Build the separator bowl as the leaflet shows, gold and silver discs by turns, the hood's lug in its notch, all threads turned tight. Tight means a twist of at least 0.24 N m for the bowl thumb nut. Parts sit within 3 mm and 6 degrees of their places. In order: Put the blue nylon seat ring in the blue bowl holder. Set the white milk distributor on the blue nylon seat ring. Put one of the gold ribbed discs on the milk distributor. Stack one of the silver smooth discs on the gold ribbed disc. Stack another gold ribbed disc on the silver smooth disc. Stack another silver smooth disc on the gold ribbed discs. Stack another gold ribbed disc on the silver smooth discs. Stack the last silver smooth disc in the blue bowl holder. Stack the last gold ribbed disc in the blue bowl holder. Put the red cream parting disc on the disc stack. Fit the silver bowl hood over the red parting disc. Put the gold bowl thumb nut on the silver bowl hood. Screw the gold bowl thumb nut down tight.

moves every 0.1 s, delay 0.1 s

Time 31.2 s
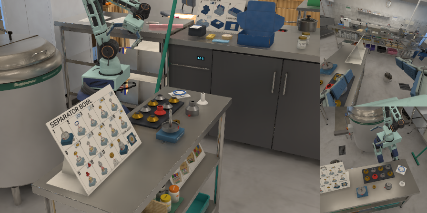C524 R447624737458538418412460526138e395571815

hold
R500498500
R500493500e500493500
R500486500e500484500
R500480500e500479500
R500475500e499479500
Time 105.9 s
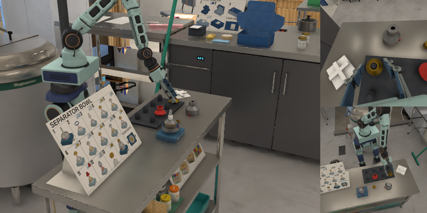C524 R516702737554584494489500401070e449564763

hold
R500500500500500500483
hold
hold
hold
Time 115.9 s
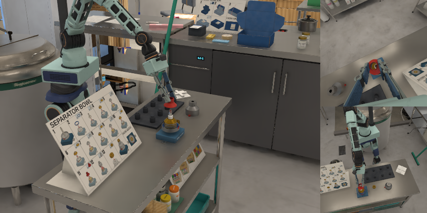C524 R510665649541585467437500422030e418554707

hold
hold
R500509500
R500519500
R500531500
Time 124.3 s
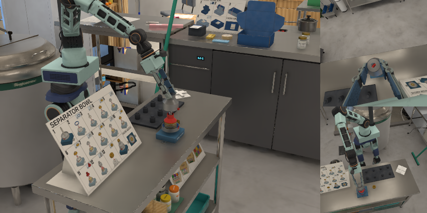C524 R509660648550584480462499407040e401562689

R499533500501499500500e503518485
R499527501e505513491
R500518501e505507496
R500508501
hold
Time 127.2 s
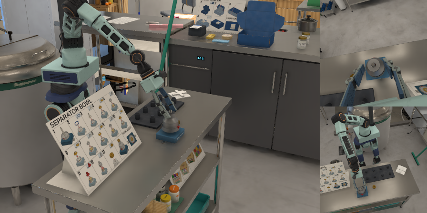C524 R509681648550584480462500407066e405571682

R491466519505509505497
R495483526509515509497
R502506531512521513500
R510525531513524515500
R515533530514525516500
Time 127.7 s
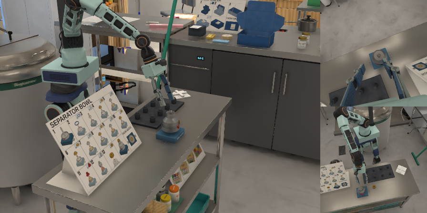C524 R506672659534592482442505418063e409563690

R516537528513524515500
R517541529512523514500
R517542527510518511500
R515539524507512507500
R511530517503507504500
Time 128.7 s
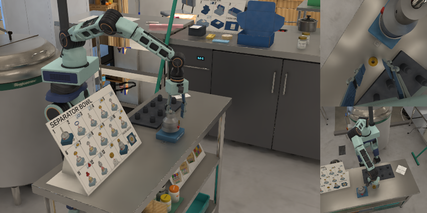C524 R518702680499600500410500457063e443591693

R502505499500500499490
R502511498500500499487
R501515499
R501513500
R500507500
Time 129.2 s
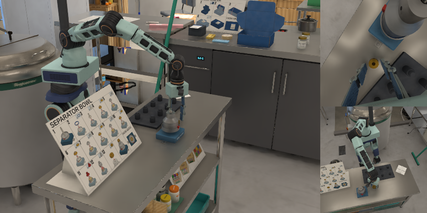C524 R519705679500600500410500457051e443593692

hold
hold
R500500500500500500477
hold
hold
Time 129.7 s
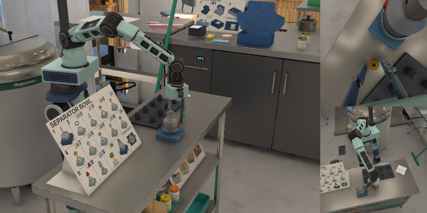C524 R519708679500600500410501457050e444594692

hold
hold
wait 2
R500500500500500500490
hold
hold
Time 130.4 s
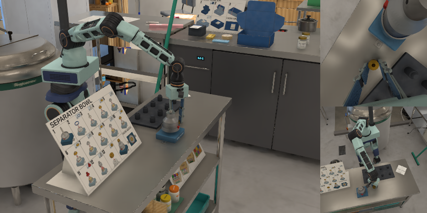C524 R519708679500600500410501457035e444594692

hold
hold
R500492500
R500482500
R500468499
R500456500
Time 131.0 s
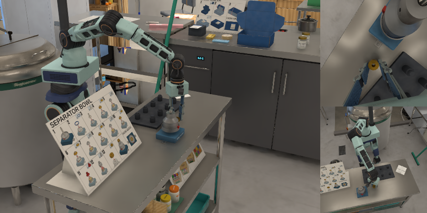C524 R519703679500600500410500457035e443592692

R500449500e489477504
R499449498500500501500e490480504
R497452490e489483502
R493456481500499501500
R487468468
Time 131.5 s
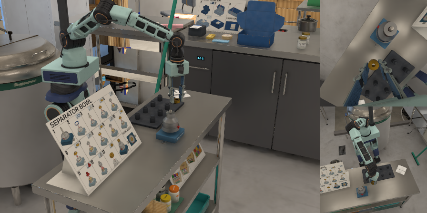C524 R518675676500600500410500456035e437580694

R485479458500498500500
R484489455
R485495457500499500500
R490500467
R494503479
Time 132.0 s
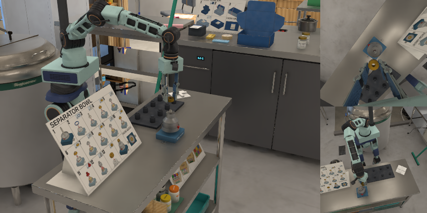C524 R510667654500600500411500454035e431580689

R497503491
hold
R500500500
hold
R501501499
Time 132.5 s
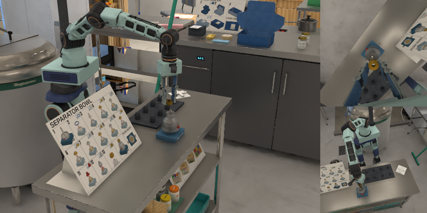C524 R509668650500600500411500454035e431582687

R503504496
R505507492
R504510493
R503511496
R501507499
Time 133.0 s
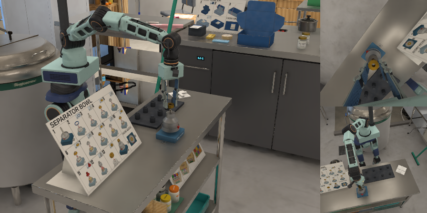C524 R510671648500600500411500454035e433587687

hold
R500500500
hold
hold
R500500500
R500501500
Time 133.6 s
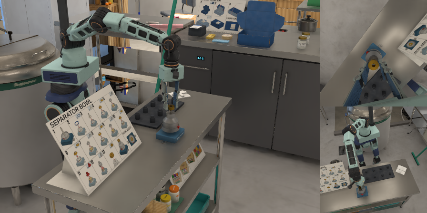C524 R511673647500600500411500454035e433588686

R500502499
R500504500
R500504500
R500504500
R500504500
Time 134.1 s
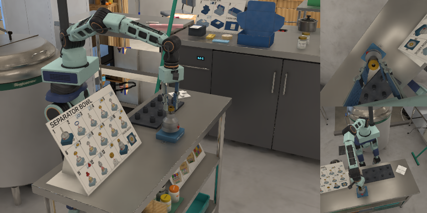C524 R511674647500600500411500454035e434588686

R500504500
R500500500
hold
hold
hold
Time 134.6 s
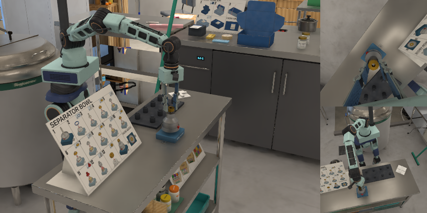C524 R510675647500600500411500454035e434588686

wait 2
R501500500500523500500
R501500500500546500500
R501500500500553500500
R500500500500554500500
R500500500499554500500
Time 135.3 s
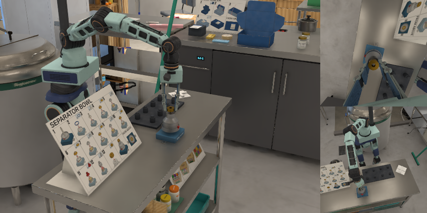C524 R511675647500600501400500508035e435587688

R500500500499554500500
R500500500499555500500
R499499500500555500500
R499499501500555500500
R499499501499555501500e504497506
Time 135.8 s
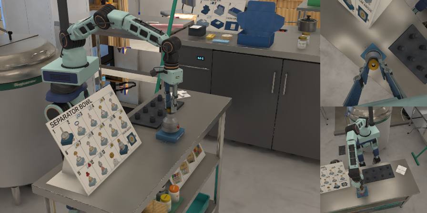C524 R511675647501600500456500590035e438585692

R499499501499555501500
R499499501499554500500
R499499501499554500500
R499499501500555500500
R499499501500555500500
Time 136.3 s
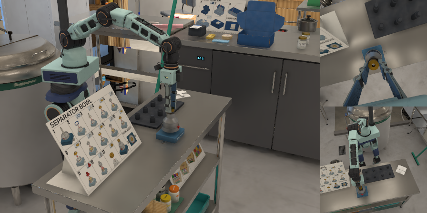C524 R511675647501600500555500583035e441583696

R499499502500556500500
R500499502500554501500
R500499501499554501500
R500499501499554500500
R500499501499554500500
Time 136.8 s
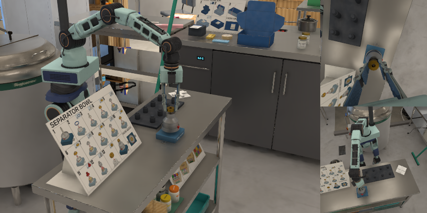C524 R511675647500600500600500493034e445583700

R500499501499554500500
R500499501499554500500
R500499501499555500500
R500499501499554500500e504501505
R500499501499554500500
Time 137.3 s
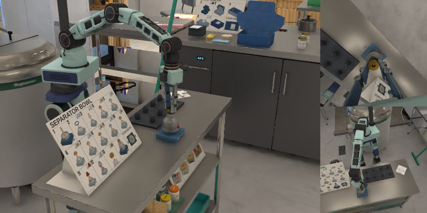C524 R511676647500600500544500410034e449583705

R500499501499547500512
R500499501499509500500
R500499500500467500500
R499500499500448500500
R499501499500445500500
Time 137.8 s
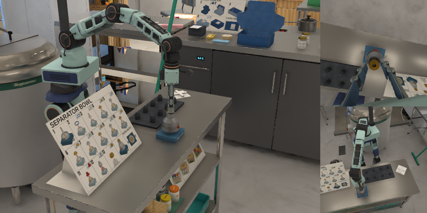C524 R511675647500600500510500401046e449584706

R500500501501445500500
R500500500501446500500
R500500499500446500500
R500500500500445500500
R500500501501445500500
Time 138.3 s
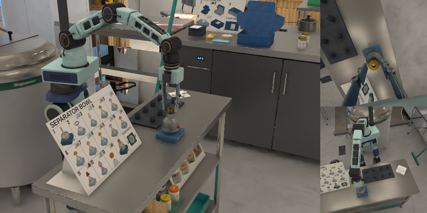C524 R511675647500600500586500450046e446582702

R500501500501446501500
R500501500501446500500
R500500500501445500500
R500499500500445500500
R500500500500446500500
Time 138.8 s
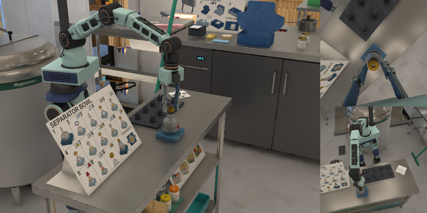C524 R511675647500600500581500559046e442583698

R500500500501445500500e492503489
R499501500501446500500
R500501500501445500500
R500500501501446500500
R500500500500446500500
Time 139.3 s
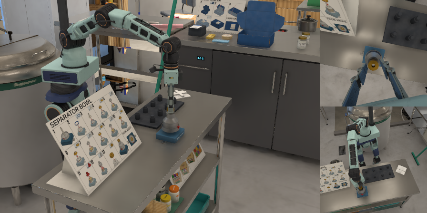C524 R511675647500600500489500599046e439584693

R500500500500445500500
R501500500501446500500
R501500500501446500500
R500500500500445500500
R500500500500446500500
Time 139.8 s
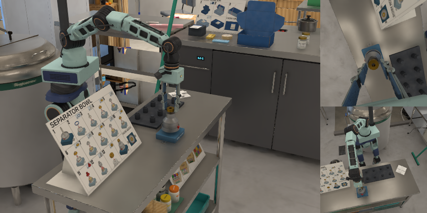C524 R511675647500600501409500541046e436587689

R500500500501445500500e494507491
R500501500501446500500
R500501500501447500500
R500500501500449500500
R500499500500469500500
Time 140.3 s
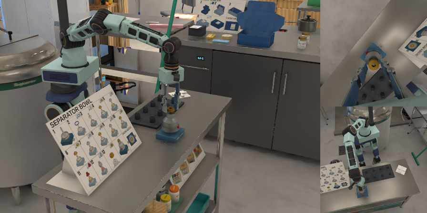C524 R511675647500600500413500451047e434589686

R500500500500489500500
hold
R500500500500501500482
hold
hold
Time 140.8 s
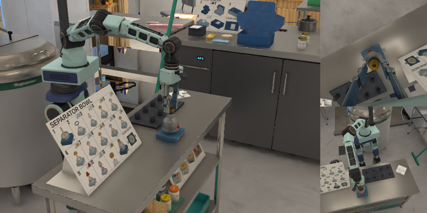C524 R511675647499600500438499422046e433590685

hold
hold
hold
hold
R501500501501500499490
hold
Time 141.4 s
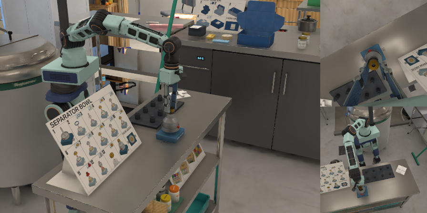C524 R510675647499600500438499422035e433590685

R501500501500500500500
hold
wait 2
R501500501500523500500
R501500501500546500500
R501500501499555500500
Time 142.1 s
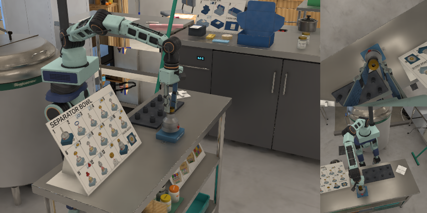C524 R510675647500600500434500425034e434589685

R501500501499555500500
R500500501499555500500
R500500501500555500500e503497505
R500500501500556500500
R500500501499554500500
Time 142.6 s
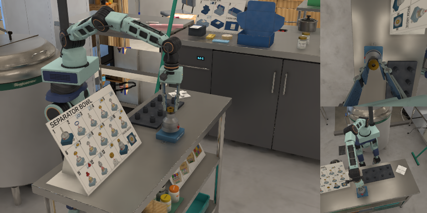C524 R511675647500600500404500528034e436587689

R500500501499554500500
R500500501499555500500
R499500501500556500500
R499500501500555500500
R499500501499555501500
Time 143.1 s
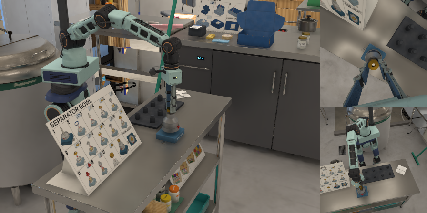C524 R511675647501600500475500597034e439584693

R499500501499554501500e505498506
R499500501499554500500
R499500501500555500500
R499500501500555500500
R499500502500554500500
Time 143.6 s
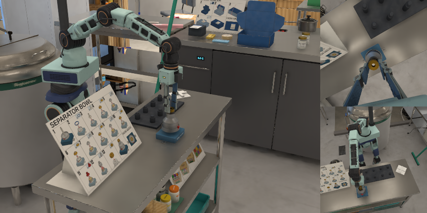C524 R511676647501600500564500577034e441583696

R500499502500555500500
R500499502500555501500
R500499502500554500500
R500499502499555500500
R500499502499555501500
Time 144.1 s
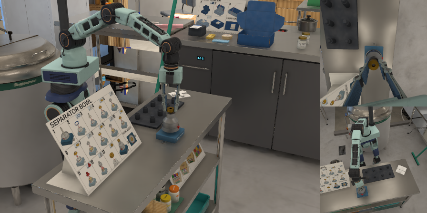C524 R511676647500600500596500473034e445583701

R500499501500554500500
R500499501500554500500
R500499501499555500500
R501499501499554500500
R501499501499546500512e503501504
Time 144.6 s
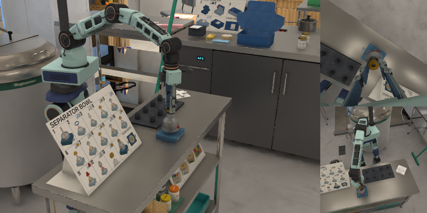C524 R510676647500600500524500403034e449584705

R501499501499509500500
R500499501500467500500
R499500499500449500500
R499500498500446500500
R500500500500445500500
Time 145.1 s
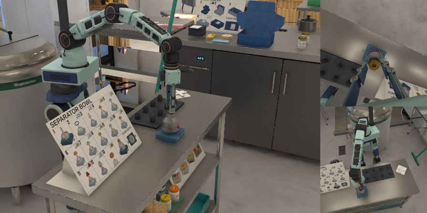C524 R511676647500600500530500405047e448583705

R500500500500446500500
R500500500501445500500
R499501500501445501500
R500501500501445500500
R500500500501445500500
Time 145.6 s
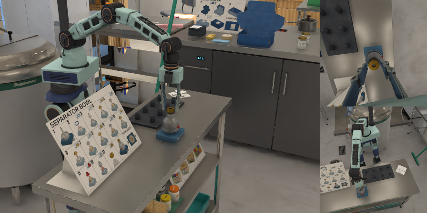C524 R511676647500600500598500479047e445583701

R500500500500446500500
R500500500500445500500
R500500500501445500500
R500500500501446500500
R500500500500446500500
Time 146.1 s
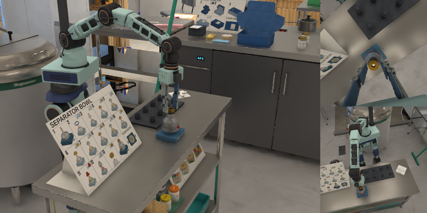C524 R511676647500600500567500574047e442583697

R500500501500446500500
R500500500501446500500e493505489
R500501500501446500500
R499501499500446500500
R500500500500446500500
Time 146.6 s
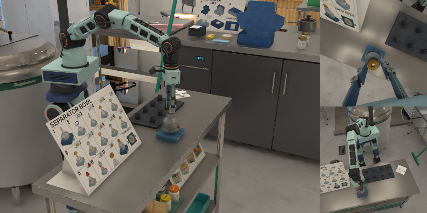C524 R511676647500600500469500595047e438585692

R501500501501445500500
R500500500501445500500
R500500500500446500500
R500500500500445500500
R500500500500445500500
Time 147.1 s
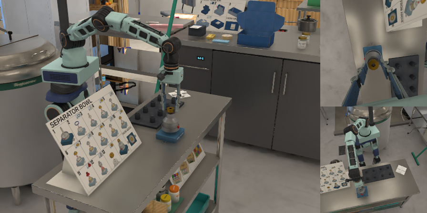C524 R511676647500600500403500522046e436587689

R500500500501446500500
R500500500501446500500e495508492
R500501500500449500500
R500500500500468500500
R500500500
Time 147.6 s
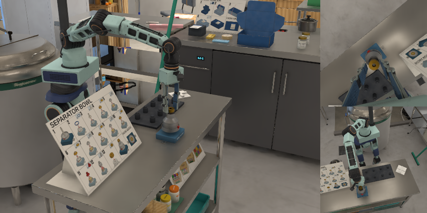C524 R511676647500600500431500428046e433590685

R500500500500499500500
R500500500500500500482
R500500500
hold
hold
hold
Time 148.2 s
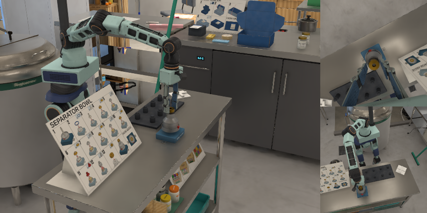C524 R511676647500600500438500422047e433590685

hold
hold
hold
hold
hold
R501500501500523500490
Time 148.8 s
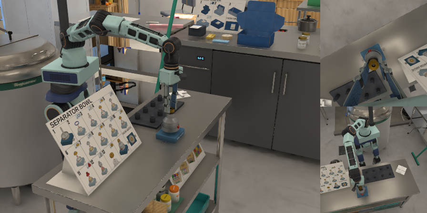C524 R510676647499600500438500422035e433590685

R501500501500546500500
R501500501499555500500
R501500501499555500500
R500500501499555500500
R500500501499554500500
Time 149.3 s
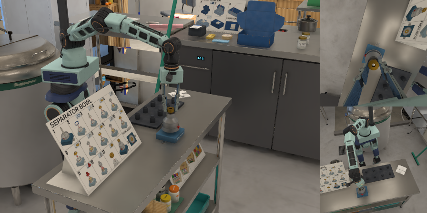C524 R511676647500600500400500497035e435588688

R500500501499555500500e503496504
R500500501500554500500
R500500500500554500500
R500500501499554500500
R499500501499554500500
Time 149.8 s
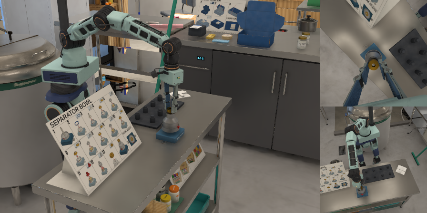C524 R511676647500600501447500585035e437586691

R499500501499555500500
R499499501499556500500
R499499501499555500500
R499499501500554501500
R499499501500555501500
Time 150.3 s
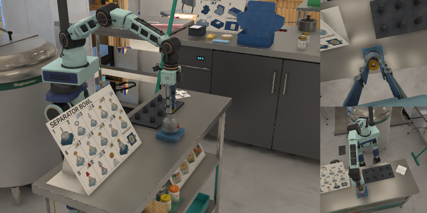C524 R511676647501600500547500588035e440583695

R499499501499555501500
R499499502499555500500
R500499502499554501500
R500499502500554501500
R500499501500554500500e504500505
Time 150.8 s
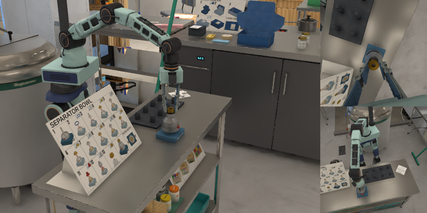C524 R511676647500600500600500504035e444583700

R500499501500555500500
R500499501499554500500
R500499501499555500500
R500499501499555500500
R500499501499555500500
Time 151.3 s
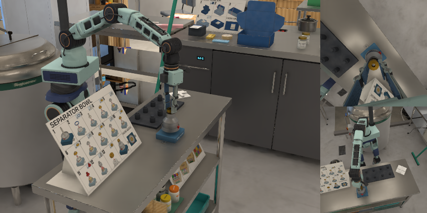C524 R511676647500600500553500415035e447583703

R500498501499555500500
R500498501499547500511
R500498501499508500500
R500499501500467500500
R500501499500449500500
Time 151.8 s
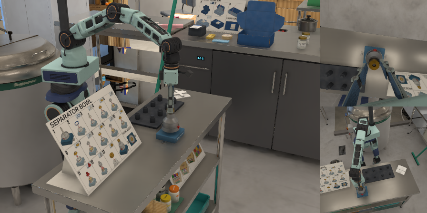C524 R511676648500600500501500400046e450584707

R500501499500446500500
R500500500500445500500
R500500500500446500500
R499500499501445500500
R500500500501445501500e491502489
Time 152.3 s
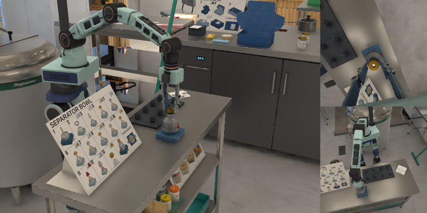C524 R511676647500600500586499450046e447583703

R500500500500445500500
R500500500501445500500
R500500500501446500500
R500501500501446500500
R500500500500446500500
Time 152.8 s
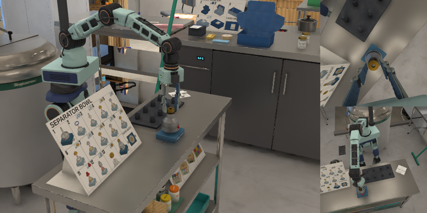C524 R511676647500600500587500549046e443583698

R500500500500445500500
R500500500501445500500
R500500500501445500500
R500500500501446500500
R500501501500447500500
